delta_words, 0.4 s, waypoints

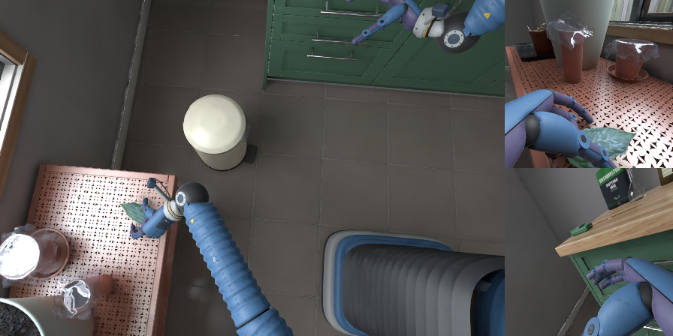R 246 652 520, -94 33 -5, -5 0 100, 116, tips 15 -27 139, 23 111 142, 6 111 142, -11 111 137. L -345 934 54, -66 71 26, 36 0 93, 46, tips 15 2 143, 16 -85 142, 6 -34 80, -9 -31 71. Camera 1501, 0 98 21, 100 0 0

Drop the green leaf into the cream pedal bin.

R tipaway 0 L down 2 tipaway 0 close 21t499492501i499506500m500500500r500500500
